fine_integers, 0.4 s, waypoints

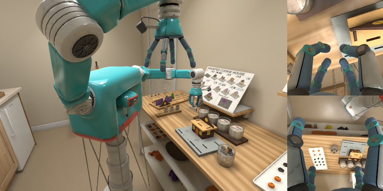R 372 -194 531, 0 0 -100, 0 100 0, 126, tips 0 -73 123, 72 0 123, 0 72 123, -72 0 123. L 447 345 176, 1 -2 -100, 91 -42 2, 28, tips 0 21 123, 21 0 123, 0 -21 123, -21 0 124. Base. Camera 469 -663 598, -35 88 -33, 93 35 -5
37191,-19380,53123,10,-31412,7,12610,0,-7256,12322,7238,0,12328,0,7239,12327,-7238,0,12328,44748,34456,17634,26206,16841,-39,2784,0,2067,12317,2080,0,12289,0,-2057,12310,-2095,0,12360,0,0,0

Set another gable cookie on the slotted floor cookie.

37203,-19391,53114,7,-31409,12,12610,0,-7253,12323,7235,0,12329,0,7235,12329,-7235,0,12329,34364,45035,15964,28974,11602,112,2807,0,2113,12316,2092,0,12285,0,-2112,12315,-2106,0,12356,-1,0,-1
